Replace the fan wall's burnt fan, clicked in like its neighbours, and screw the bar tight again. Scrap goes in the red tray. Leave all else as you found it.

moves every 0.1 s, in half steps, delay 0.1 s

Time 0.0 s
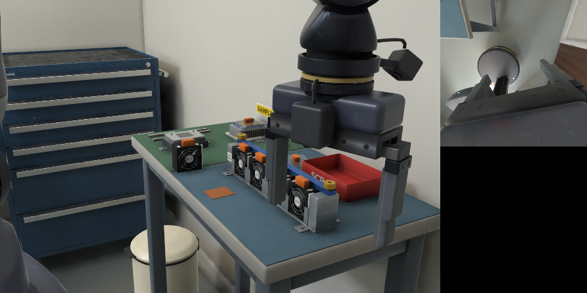C519 R527554348500600501572500430110e449461354

hold
B505501500
B518503500
B532505500
B537506500
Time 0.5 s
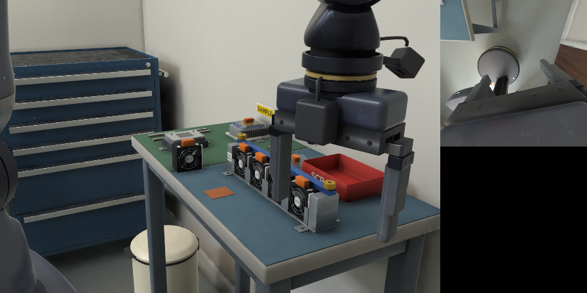C519 R530554352501600501572500430110e451461357

B530505500
B515503500
hold
hold
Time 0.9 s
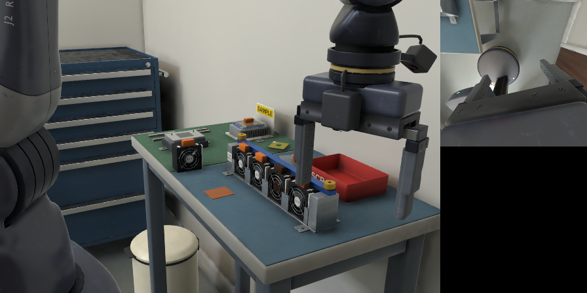C519 R536554361500600500572500430110e458461367

hold
hold
hold
hold
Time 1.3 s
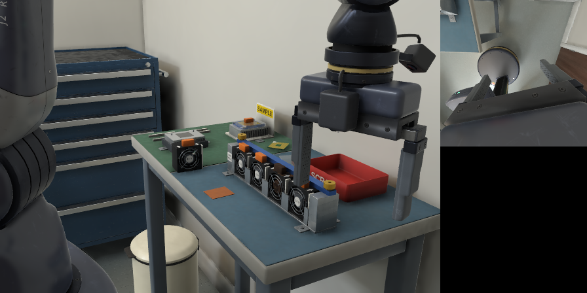C519 R536554361500600501572500430110e458461367

R501502515500522500460
R502504535498548499460
R504506555498572499460
R506506569500590500460
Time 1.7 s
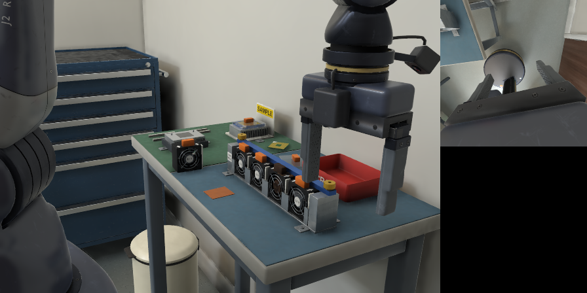C519 R536555366501600500553500415091e458461368

R508508574500602500460
R508508574500604500460
R507508576501604498463
R506508578501604498500
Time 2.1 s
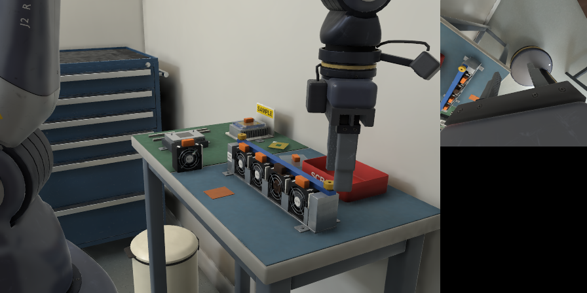C519 R538557385500600499472499404050e462462373

R506508578501606498500
R507508576501606498500
R507508576501604498500
R507508576501604498500
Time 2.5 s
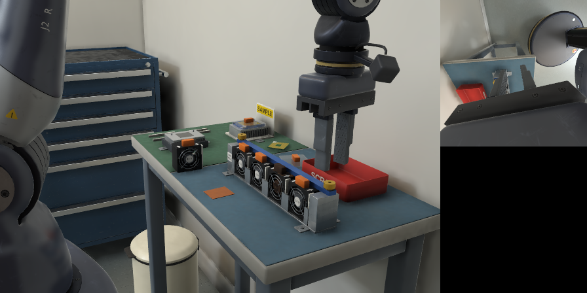C519 R540559402500600499412500452031e466464379

R508508574503602499500
R508506569503596499500
R507506560501584498500
R504506551500570500500
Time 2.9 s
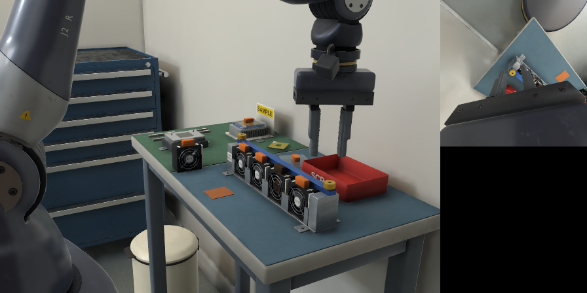C519 R542561415500600500401500513031e470466384

R502502535500550500500
R502500522501534498500
R500500511501518498500
hold
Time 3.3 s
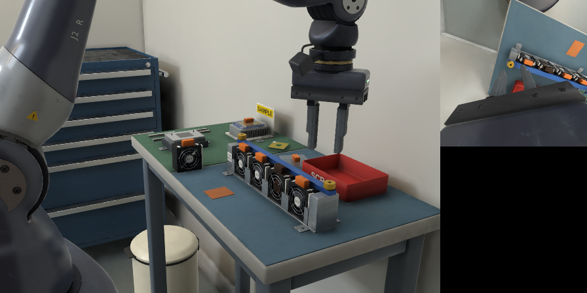C519 R542561423500600500411500546031e472468388

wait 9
R499498497
hold
hold
hold
R503516499502510501497
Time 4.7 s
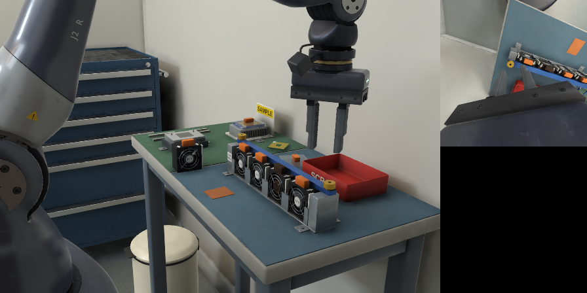C519 R542561422500600500411500546031e472468388

R507534498502522501500
R511550498500530500500
R511554498500534500500
R510548497500530500500
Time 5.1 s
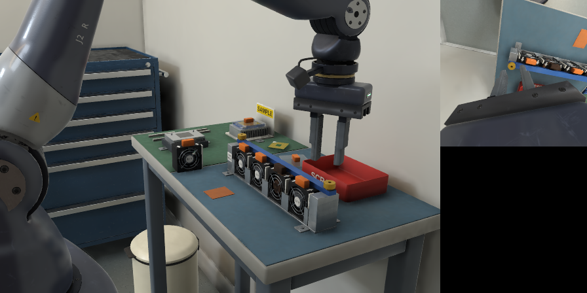C519 R544568422500600500419500558028e476470389

R505536498501524498500
R503524499501516498500
R500516500500510500500
R498508499
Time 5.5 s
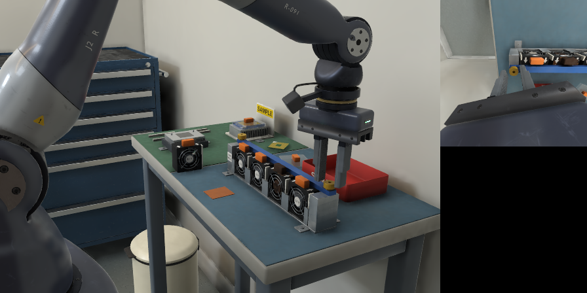C519 R545577422500600500431500572028e480473391

hold
hold
R499498497500500500479
hold
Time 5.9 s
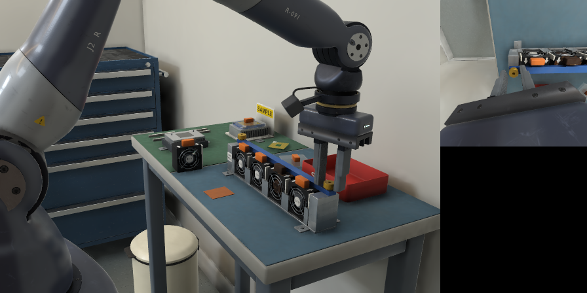C519 R545578422500600500432500574028e480473391

hold
hold
hold
hold
R500500500500484500500
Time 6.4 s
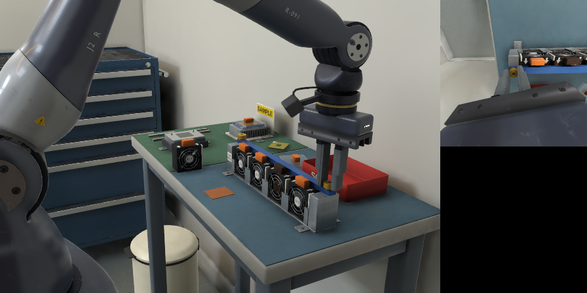C519 R545578422499600500432500574018e480473391

R501500498500462500500
R501500498500430500500
R501500498500404500500
R501500498500392500500
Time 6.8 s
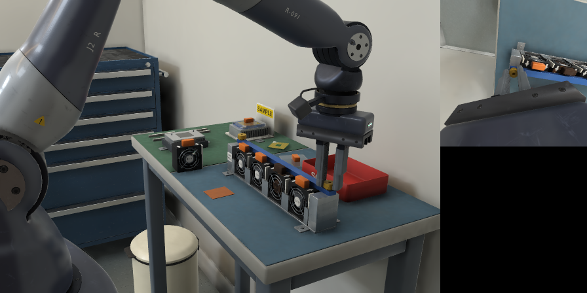C519 R545578422500600500410500543018e480473391

R501500498500388500500
R502500501502390501500
R502500501499388502500
R500500500499390502500
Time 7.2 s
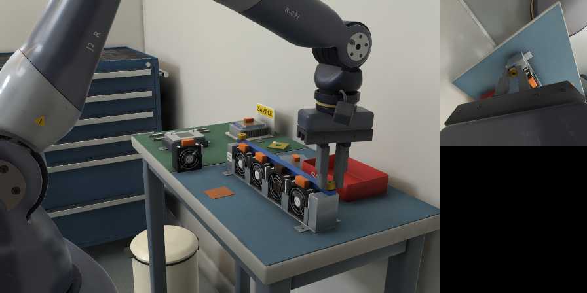C519 R545578422500600500404500472018e480473391

R500500500499390502500
R500500500501388503500
R500500500499388502500
R500500500499390502500
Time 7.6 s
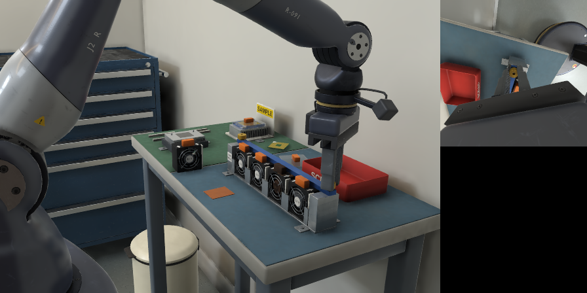C519 R546578422500600500456500410018e480474391

R500500500500390500500
R500500500500388500500
R500500500499388502500
R500500500499390502500
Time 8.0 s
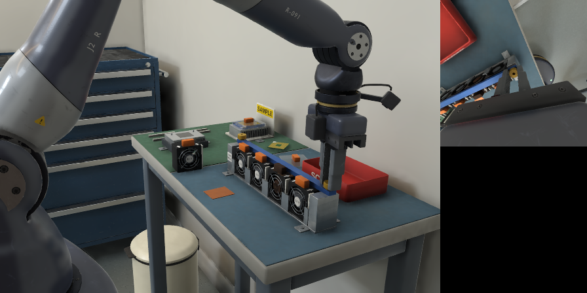C519 R546578422500600500537500407018e480474391

R500500500500390500500
R498500499500388500500
R498500499500388500500
R498500499500388500500
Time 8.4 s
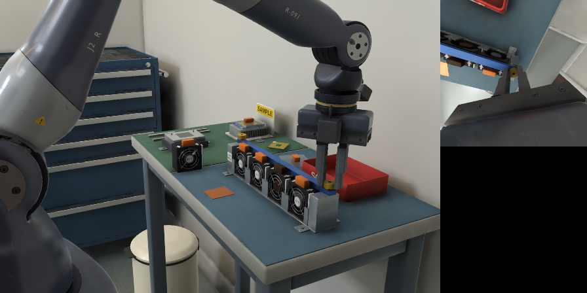C519 R545578423500600500594500465018e480474391

R498500499499390502500
R498500499499388502500
R498500499501388503500
R499500497501388503500
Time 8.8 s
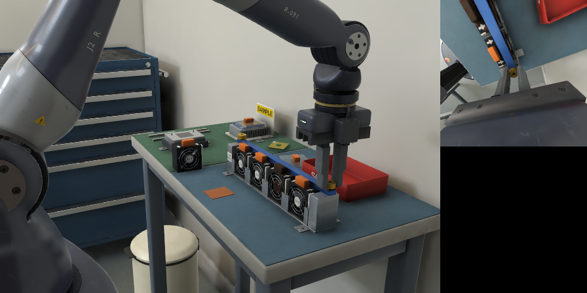C519 R545578422501600500589500546018e480473391

R499500497499388502500
R499500497500388500500
R499500497500394500500
R501498498500418500500
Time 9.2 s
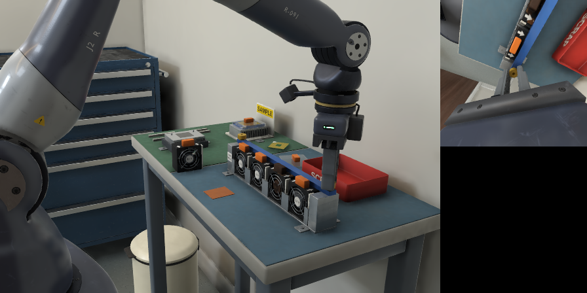C519 R545578422500600500526500597018e480473391

R501496498500448500500
R501494498500476500500
R501494498500492500500
hold
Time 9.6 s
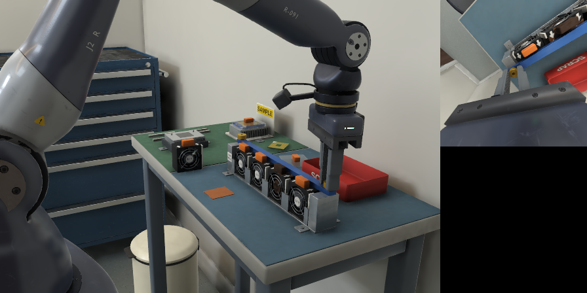C519 R545578422500600500482500598018e480473391

hold
R500496500500518500510
R502498501500538500509
R503500499500570500500
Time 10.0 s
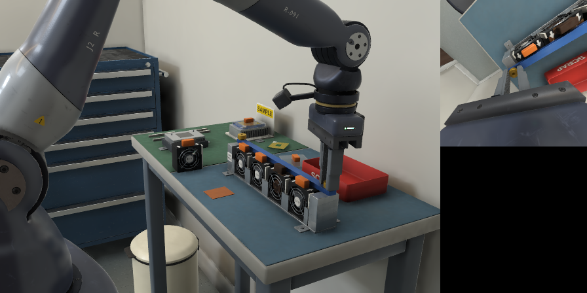C519 R545578422500600500486500599019e480473391

R499502497500596500500
R498500499500608500500
R498498499500612500500
R498498499500612500500
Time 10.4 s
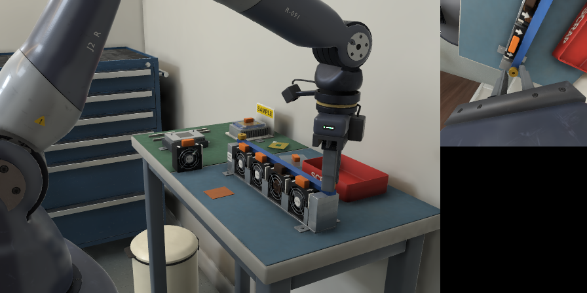C519 R546578422500600500549500587027e480473391

R499498497498612499500
R499500497498610499500
R500500500501612498500
R500498500501612498500
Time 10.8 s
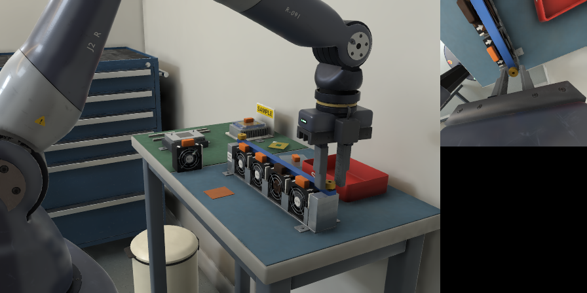C519 R545578422500600500597500522027e480473391

R498498499500610500500
R498500499500610500500
R498500499501612498500
R499498497501610498500
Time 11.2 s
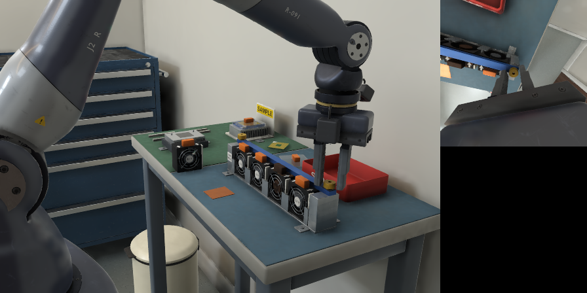C519 R545578422500600500582500443027e480474391

R499498497500612500500
R500498500500612500500
R500500500500612500500
R498500499500610500500
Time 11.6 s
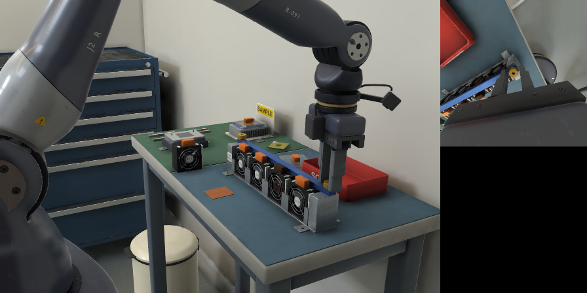C519 R545578422500600500512500401027e480473391

R499498497501612498500
R501498498501612498500
R498498499500610500500
R498500499500612500500
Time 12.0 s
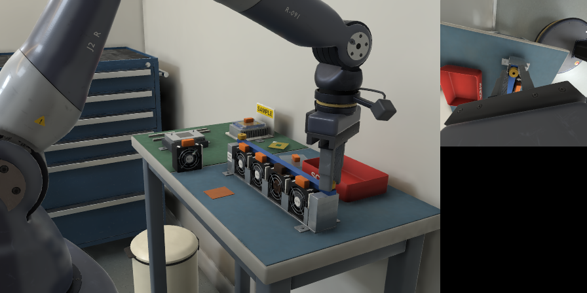C519 R546578422500600500428500431027e480474391

R500498500501612498500
R500498500501610498500
R498498499500608500500
R499500497500582500500
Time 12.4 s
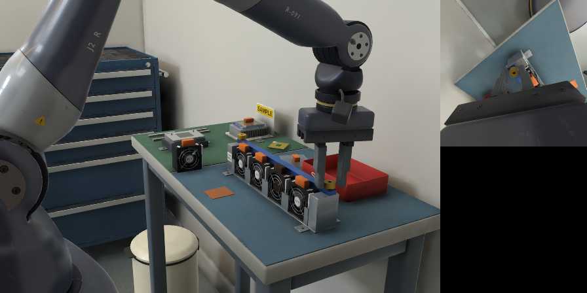C519 R546578422500600500400500497027e480473391

R499500497500550500485
R498498499500508500500
R498498499500472500500
R500498500500432500500
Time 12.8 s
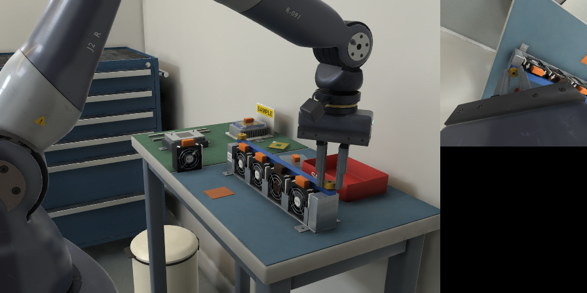C519 R545578422500600500406499535018e480473391

R500498500500402500500
R500498500500390500492
R500498500500390500500
R500498500500388500500
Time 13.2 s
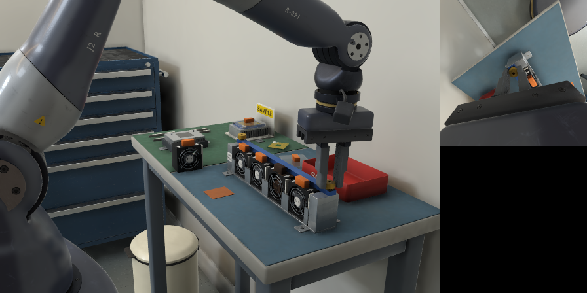C519 R545578422500600500404500472018e480473391

R500498500499388502500
R500498500499388502500
R500498500499388502500
R500498500499390502500
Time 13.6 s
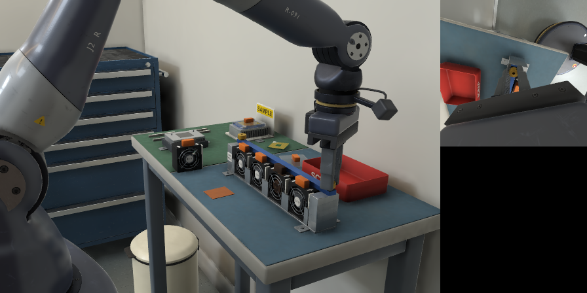C519 R545578422500600500456500410018e480473391

R500498500499388502500
R500498500500388500500
R500500500500388500500
R500500500500390500500
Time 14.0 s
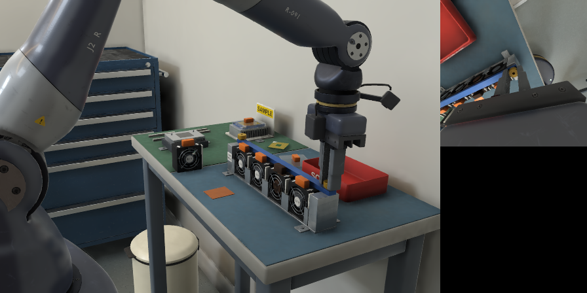C519 R545578422500600500537500407018e480473391

R500500500499390502500
R500500500499388502500
R500500500502388501500
R500500500502388501500
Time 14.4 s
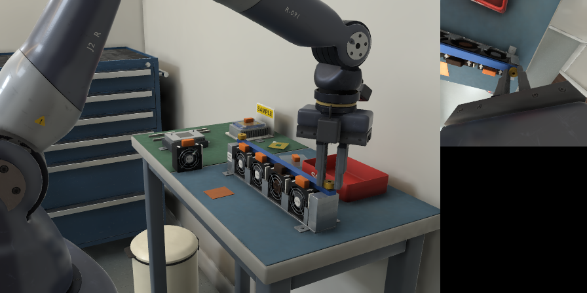C519 R545578422500600499594500465018e480473391

R500500500500388500500
R500500500499390502500
R500500500499388502500
R500500500500388500500
